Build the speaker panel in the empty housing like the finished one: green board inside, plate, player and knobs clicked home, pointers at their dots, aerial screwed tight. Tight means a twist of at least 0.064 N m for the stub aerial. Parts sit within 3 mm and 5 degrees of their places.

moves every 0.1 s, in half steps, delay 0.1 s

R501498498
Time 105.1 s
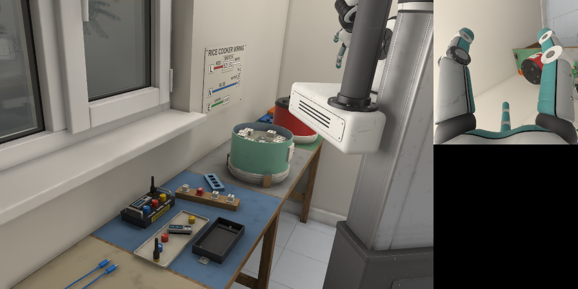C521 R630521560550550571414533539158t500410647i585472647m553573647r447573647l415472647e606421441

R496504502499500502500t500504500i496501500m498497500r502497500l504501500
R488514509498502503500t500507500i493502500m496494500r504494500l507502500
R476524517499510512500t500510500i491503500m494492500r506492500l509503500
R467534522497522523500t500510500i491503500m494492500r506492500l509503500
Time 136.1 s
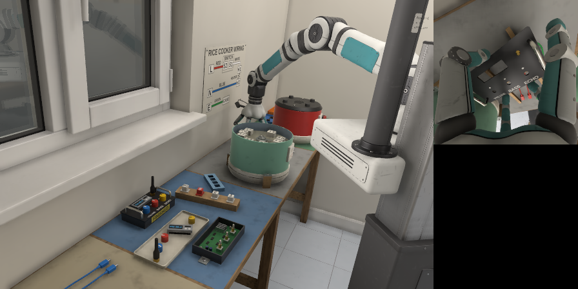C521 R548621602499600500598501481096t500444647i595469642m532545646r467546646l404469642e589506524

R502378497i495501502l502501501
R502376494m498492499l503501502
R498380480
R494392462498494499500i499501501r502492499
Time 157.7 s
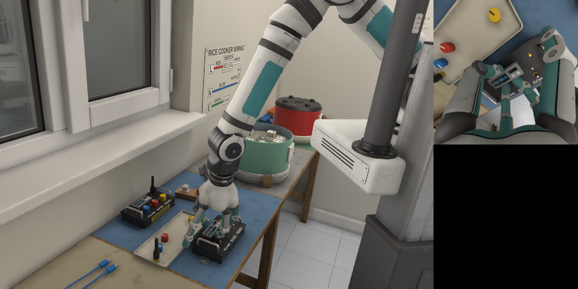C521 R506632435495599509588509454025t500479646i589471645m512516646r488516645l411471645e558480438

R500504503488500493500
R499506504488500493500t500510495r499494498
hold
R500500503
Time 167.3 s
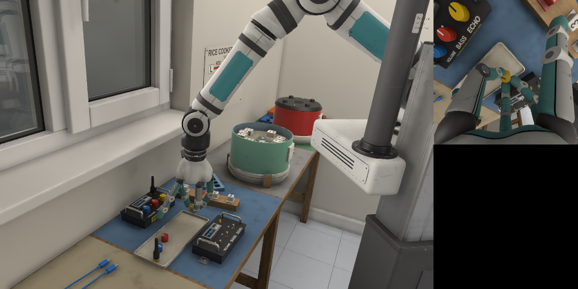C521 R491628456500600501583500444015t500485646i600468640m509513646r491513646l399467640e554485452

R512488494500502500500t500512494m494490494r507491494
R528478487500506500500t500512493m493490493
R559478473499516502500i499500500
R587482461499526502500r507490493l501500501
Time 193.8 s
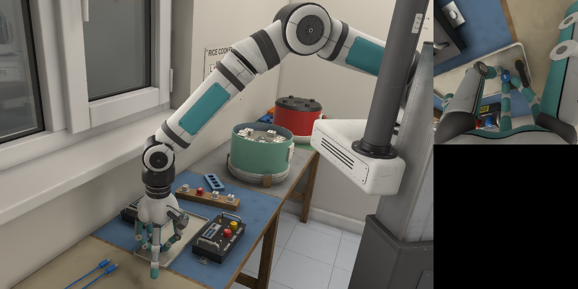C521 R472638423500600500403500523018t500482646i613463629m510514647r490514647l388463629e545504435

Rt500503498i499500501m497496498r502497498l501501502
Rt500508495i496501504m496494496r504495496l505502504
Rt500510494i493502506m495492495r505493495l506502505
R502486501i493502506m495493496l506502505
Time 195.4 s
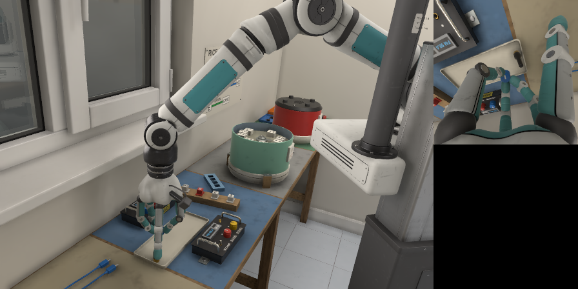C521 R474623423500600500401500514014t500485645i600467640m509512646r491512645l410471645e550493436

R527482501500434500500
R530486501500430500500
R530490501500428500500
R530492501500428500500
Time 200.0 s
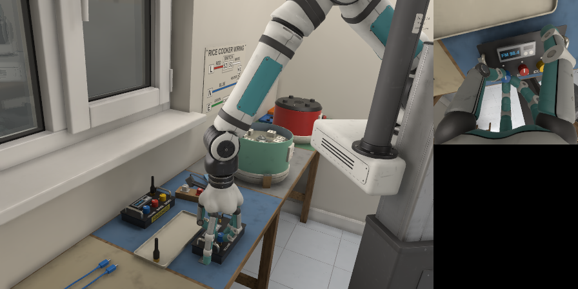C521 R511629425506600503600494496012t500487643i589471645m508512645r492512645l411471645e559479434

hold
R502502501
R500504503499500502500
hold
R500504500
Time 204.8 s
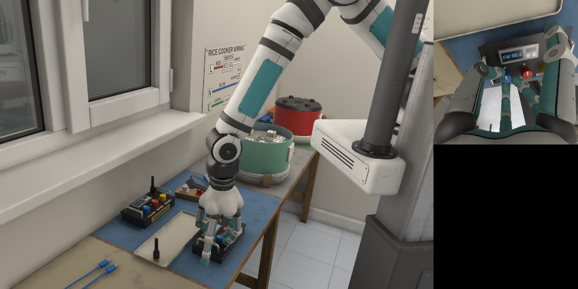C521 R509629424499600501600501496020t500482645i605466636m511514646r490515646l394466635e561478435

R484472495489502543500t500498502i507498494m501502501r499502501l493498494
R487480497491500544500
R492490497495500529500r498502502
R498496499497500510500
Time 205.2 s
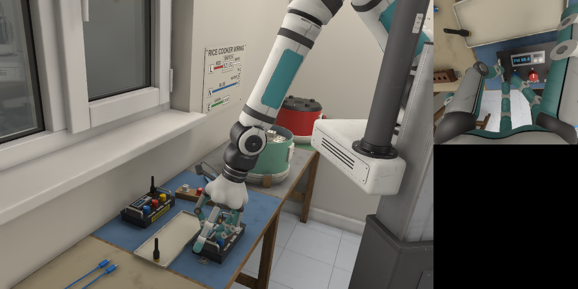C521 R505624423471596494596529494023t500480647i612464630m511516647r489516646l388464630e566472436

hold
Ri501500499
R500496500499500502500
R494492498498500509500
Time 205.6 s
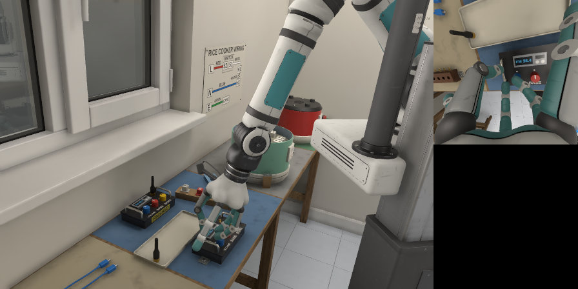C521 R505624423470595494595530494024t500480647i612464629m512516647r488516647l387464629e566472436

R488488499496500518500
R482486496495502526500
R477482494492502532500
R473484492491502537500
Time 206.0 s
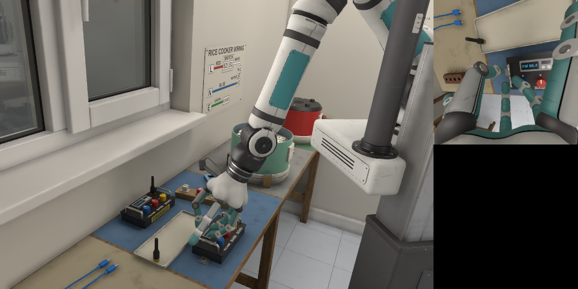C521 R500621422454588490589546492024t500480647i613464629m512516647r488516647l387464629e567471436

R472486493490502538500
R474492495489500543500
R468492492491500541500
R440488486493502525500
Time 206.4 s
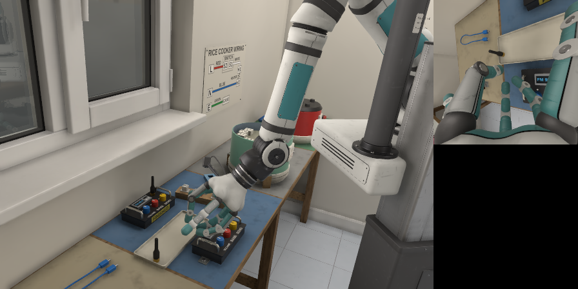C521 R493618420430570485571569487024t500480647i613464629m512516647r488516647l387464629e562476435

R422484479498502503500
R438488484503500477500
R462490490508500461500
R475490496509500456500
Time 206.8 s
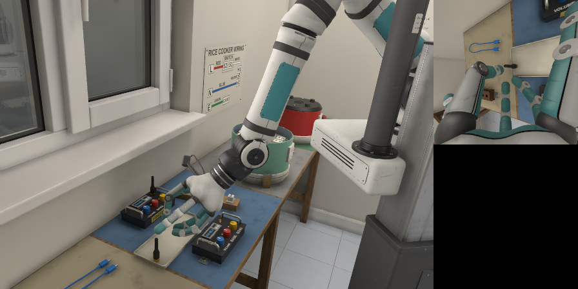C521 R480616416439578487579560487024t500480647i613464629m512516647r488516647l387464629e562476434

R481494495509500453500
R480496497509502453500
R482498496509500453500
R484498498509500453500
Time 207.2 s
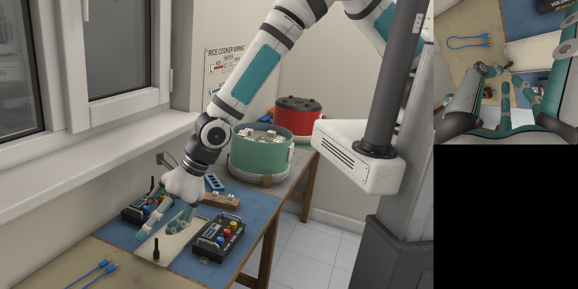C521 R475616415473596494596526490024t500480647i613464629m512516647r488516647l387464629e560479434

R485498496509500456500
R487500497509500463500
R490502497507500472500
R491506498504500482500
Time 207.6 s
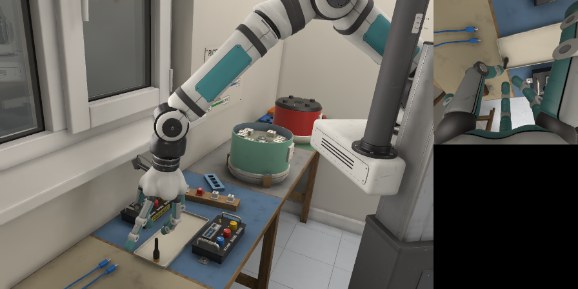C521 R473617414498600499600502491024t500480647i613464629m512516647r488516647l387464629e553489432

R496508499502500491500
R499504502
hold
hold
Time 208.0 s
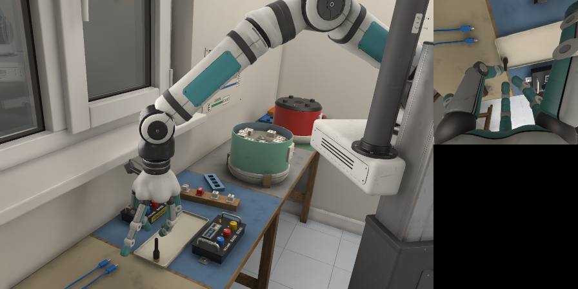C521 R472618414500600500600500491024t500480647i613464629m512516647r488516647l387464629e551492432

R503506500
R503516500
R501528498500502500500
R500536500
R502540501
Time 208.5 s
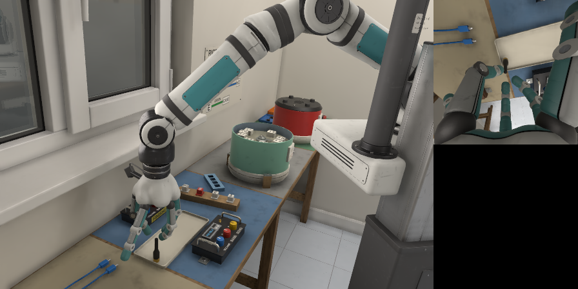C521 R472623414500600500600500490024t500480647i613464629m512516647r488516647l387464629e549496431

R502536501
R502526501
R502516501
hold
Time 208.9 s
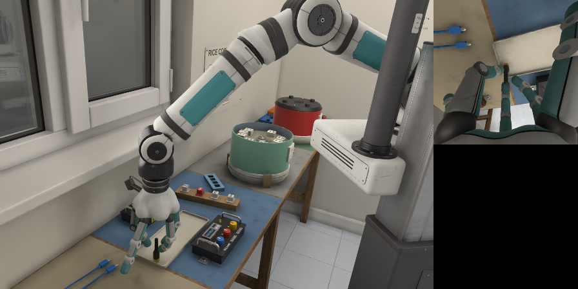C521 R472630414500600500600500490024t500480647i613464629m512516647r488516647l387464629e547500431

hold
R503498500t500503500m499498500r501499500
Rt500506500m497495500r503496500
hold
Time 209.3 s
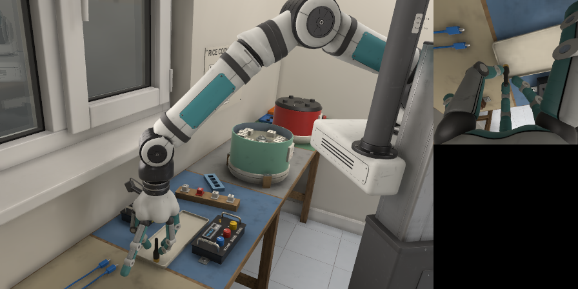C521 R472631414500600500600500490022t500482647i613464629m511515647r489516647l387464629e547500431

Rt500506500m496495500r503496500
Rt500506500m496495500r503496500
Rt500506500m496495500r503496500
Rt500506499m496495499r504495499
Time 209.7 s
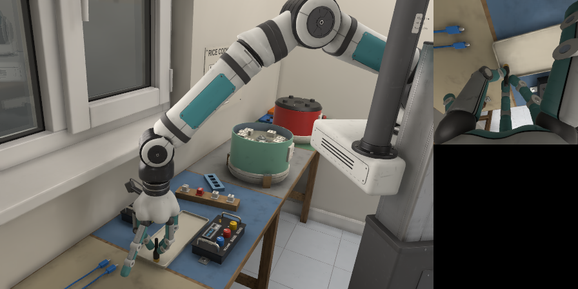C521 R472631414500600500600500490008t500489647i613464629m507510648r492511647l387464629e547500431

Rt500501499m499499498r504495499
Rt500504498m497496498r501498499
Rt500507496i498500502m495494496r503497497l501500501
Rt500510495i494502505m494492496r503496496l505501504
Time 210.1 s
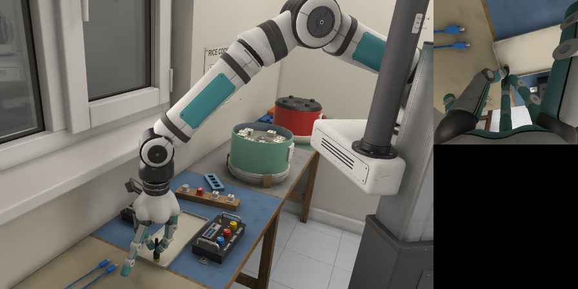C521 R472631414500600500600500490005t500490648i613464629m507509648r493509647l387464629e547500431

Rl507502506
R502496501i494502505r504495497l506502505
R502486501i494502505m495492495l506502505
R502472501i494502505l506502505
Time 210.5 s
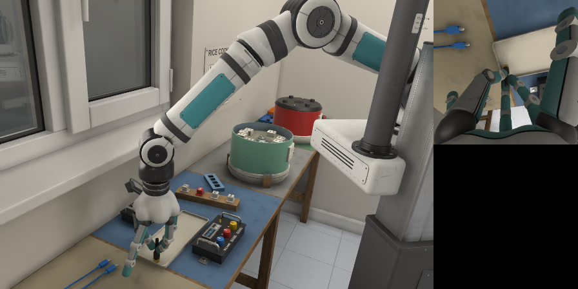C521 R472630414500600500600500490005t500491647i606466635m506509648r493509647l394465635e548500431

R502454501i494502504l506502504
R502446501i494502504r505495496l505502503
R502462501i494502504m495491494l503501502
Ri493502504l505502503
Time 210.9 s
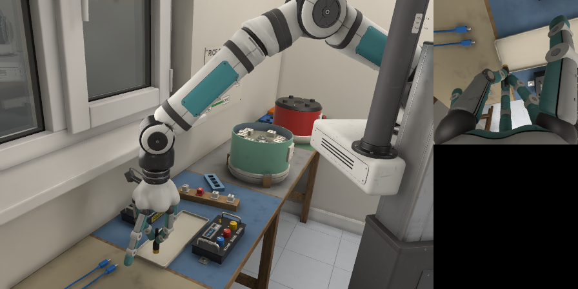C521 R472621414500600500600500490004t500491647i599468640m506509648r493509647l401468640e550494432

Rt500509495l506502503
R502498501l504501502
R503496502i497501501r505494496l504501502
R511490509t500510494i497501501l504501502
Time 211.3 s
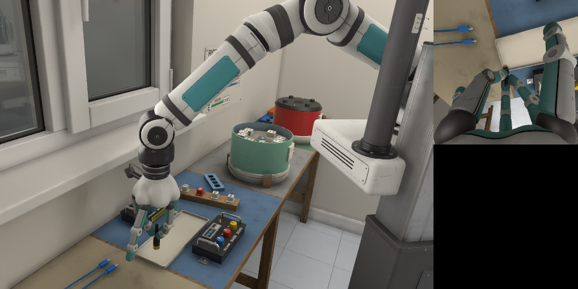C521 R472621414500600500600500490004t500491647i593470644m506509648r494509647l406470643e550494432

R521486519i497501501m495491494
R541482538500504500500m494490494l503501501
R563484555500506500500
R578488566500508500500
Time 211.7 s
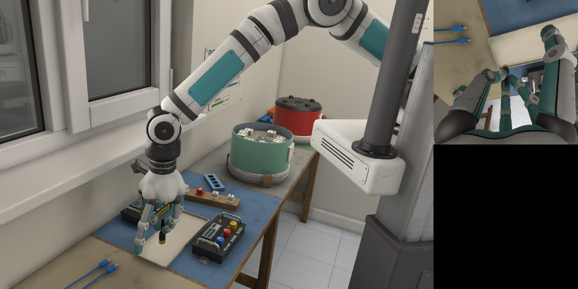C521 R479618420500600500599500489004t500491647i589471645m506509648r493509647l411471645e555485435

R583494573500508500500
R584498574500508500500
R583502573500508500500
R574504564501506498500
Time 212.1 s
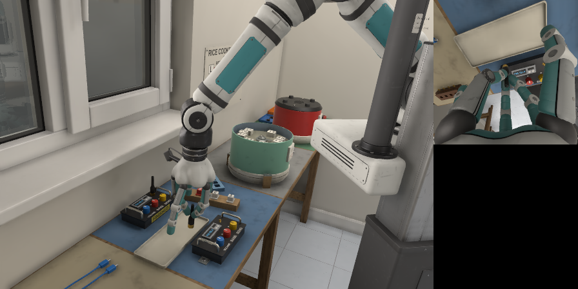C521 R496617436499600500598501483004t500491647i589471645m506509648r493509647l411471645e562475443

R563506555501506498500
R552510544504506498500
R540510534508504499500
R525510520508502499500
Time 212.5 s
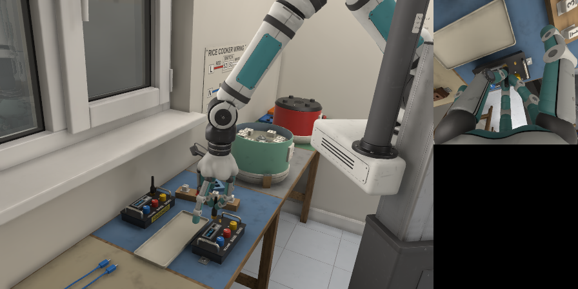C521 R509619447500600502598500478004t500491647i589471645m506509648r493509647l411471645e565471447

R513508510506500499500
hold
hold
R503500500
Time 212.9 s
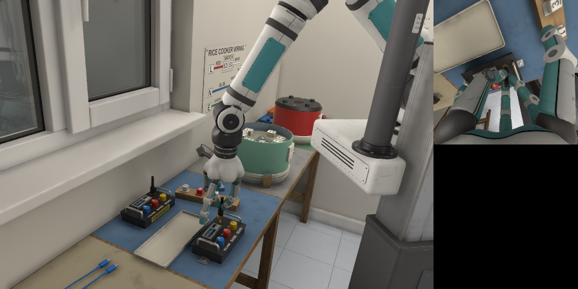C521 R511621449500600505598501478004t500491647i589471645m506509648r493509647l411471645e565471447

hold
hold
hold
R502498501501500498500
R502500501502500497500
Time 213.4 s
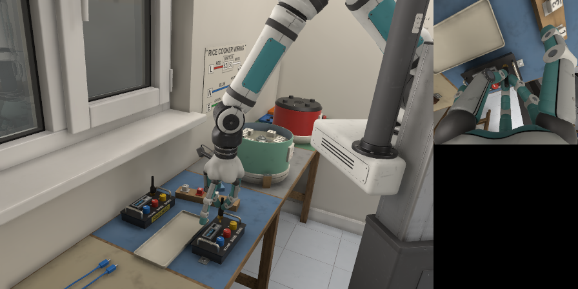C521 R511621449501600505598500478004t500491647i589471645m506509648r493509647l411471645e565472447

R500502500502500497500
R500504500
R502506501
R502506501
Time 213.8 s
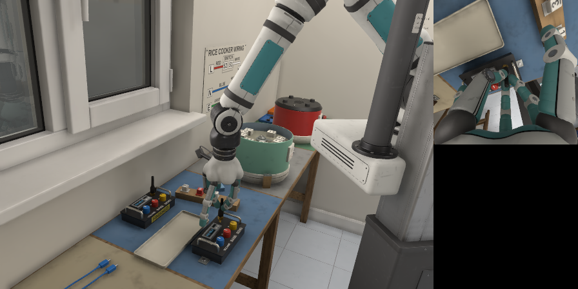C521 R511622449503600506598499478004t500491647i589471645m506509648r493509647l411471645e564473447

R502506501
R502508501
Rm494489493
R503502500
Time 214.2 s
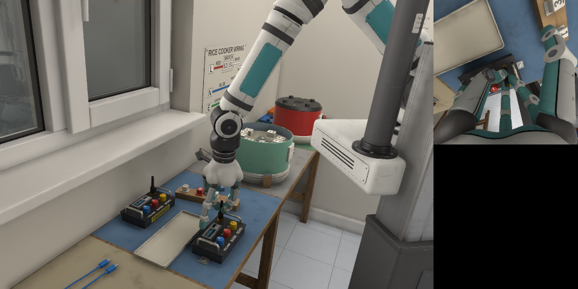C521 R511624449502600506598499478004t500491647i589471645m506509648r493509647l411471645e563474447

R503500500
hold
hold
R503500502493500502500
R505500504486500504500
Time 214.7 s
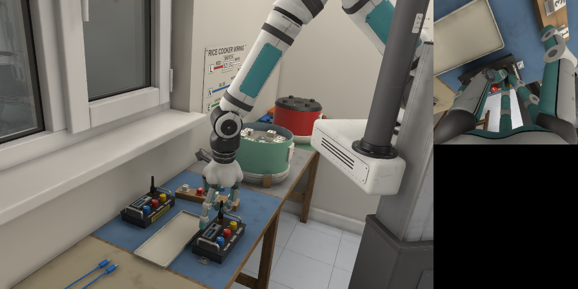C521 R511624449502600505598499478004t500491647i589471645m506508648r494508647l411471645e563474447

R505500504489500504500
hold
hold
R502500501500508500500t500512493r506494495
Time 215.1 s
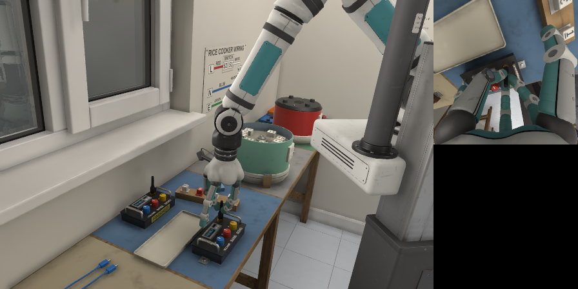C521 R511624449500600500598500478004t500491647i589471645m506508648r493508647l411471645e563473449

R502500501500544500500m494489493r507493495
R502500501500584500500
R503500500500604500500t500512493
R503500500500606500500m493489493
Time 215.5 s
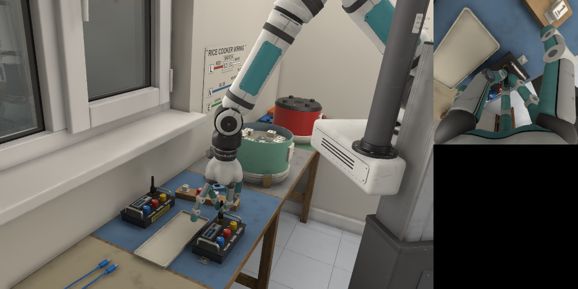C521 R511624449500600500566500425004t500491647i589471645m508507648r495509647l411471645e563473449

R503500502500606500500m492490493r505492495
R503500502500606500500
R504500501500606500500
R503500500500606500500
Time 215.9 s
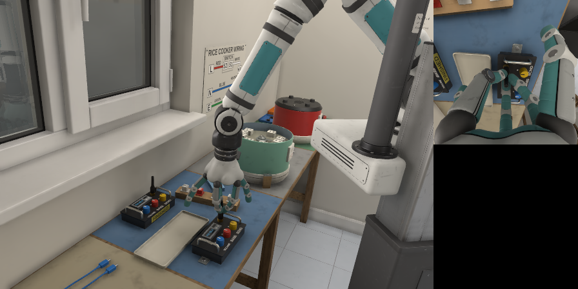C521 R511624449500600500503500400004t500491647i589471645m507507648r495509647l411471645e563473449

R503500500500606500500
R503500500500606500500
R503500500500606500500
R503500500500606500500t501512493m491490493r504491495
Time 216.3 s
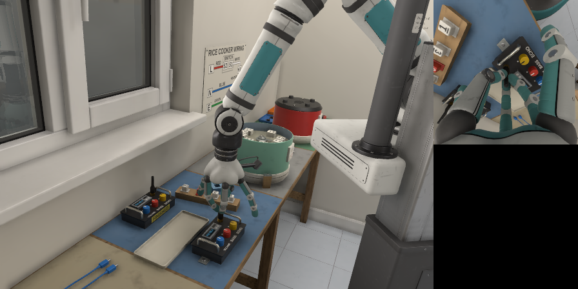C521 R511624449500600500430500428004t500491647i589471645m507507648r495509647l411471645e563473449

R503500500500604500500
R502500501500604500500
R502500501500606500500
R502500501500606500500
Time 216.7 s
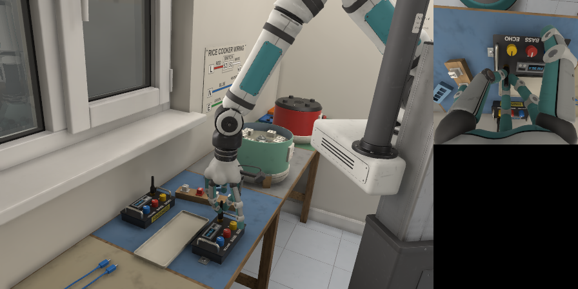C521 R511624449500600500400500499004t500491647i589471645m507508648r495508647l411471645e563473449

R500500500500606500500
R500500500500606500500t501512493m490490492r503491495
R502500501499606502500t501513493
R502500501499606502500t501513493
